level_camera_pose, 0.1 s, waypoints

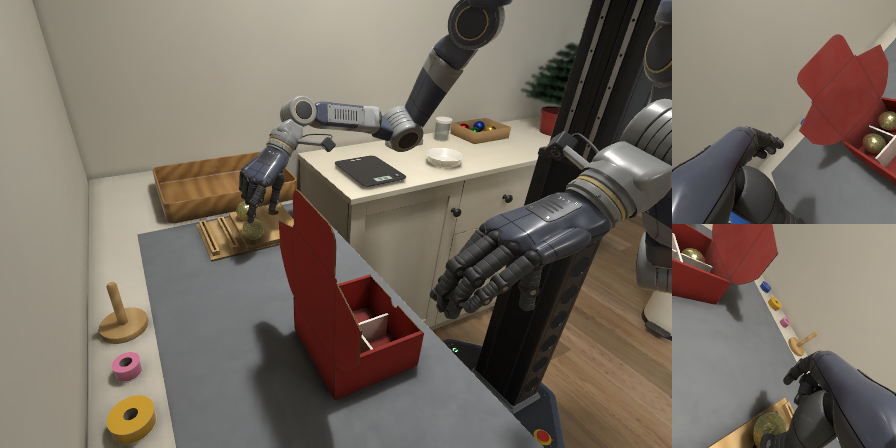R -151 443 793, -19 98 -9, -42 -17 -89, 44, tips 15 7 125, 15 87 125, 7 44 74, -10 40 66, -21 39 59. L 177 299 352, -23 97 -12, 94 25 22, 96, tips 15 12 123, 21 -106 124, 4 -106 125, -13 -107 122, -28 -104 102. Base. Camera 545, 1 51 86, 100 -3 0
R462611448481598491458483411044t500500500i500500500m500500500r500500500l500500500 L544575338477597488594525522096t500500500i500500500m500500500r500500500l500500500 B500500500

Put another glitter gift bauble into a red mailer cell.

R458611454482597481454475415045t500499500
